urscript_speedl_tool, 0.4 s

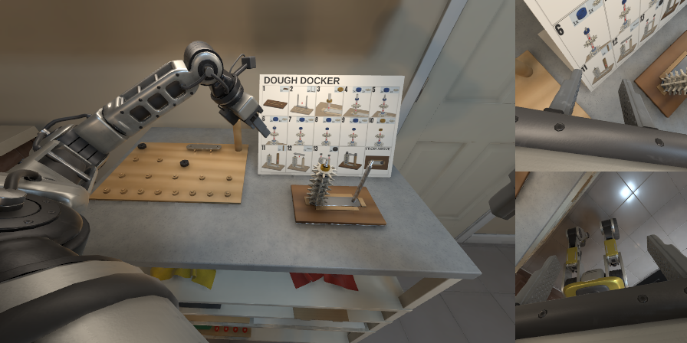R 260 123 74, 0 100 0, 82 0 -57, 110. L 4 243 472, 50 80 34, 57 0 -82, 48. Base. Head 35 40. Camera 412, 0 64 77, 100 0 0

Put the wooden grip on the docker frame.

speedl(in_tool([0.000, 0.000, 0.000, 0.00, 0.00, 0.00]), a=5) # right
rq_move(0) # right
speedl(in_tool([-0.034, -0.222, -0.012, -0.01, -0.18, 0.00]), a=5) # left
rq_move(144) # left
set_base([0.000, 0.000, 0.000])
set_head([0.00, 0.00])
